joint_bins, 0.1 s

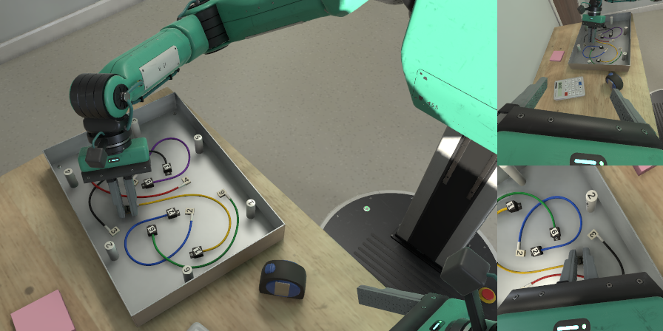R joints 32 53 -23 100 -105 86 -33, 605 -364 19, 25 37 -90, 85 -53 1, 11. L joints 57 28 -31 106 87 -82 134, 597 57 256, 17 -81 -56, -92 7 -38, 110. Torso joints 591. Camera 789 118 748, -44 -43 -79, -70 71 0

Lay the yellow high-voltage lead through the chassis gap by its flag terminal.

128 126 131 130 127 132 130 0 128 128 128 128 128 128 128 255 129
